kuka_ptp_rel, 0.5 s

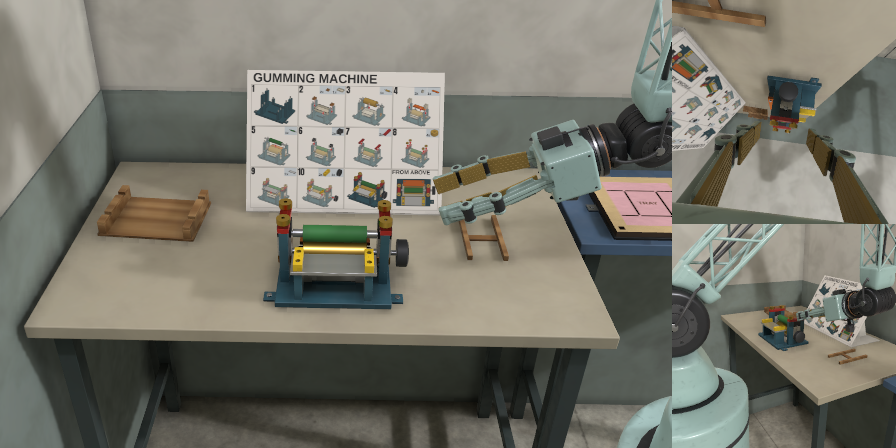R joints 96 41 133 81 69 6, 284 -547 997, 93 0 -38, 0 100 0, 90. Torso joints 98. Base. Camera 468 509 1627, 1 -84 -55, -100 -2 1

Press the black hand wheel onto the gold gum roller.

END
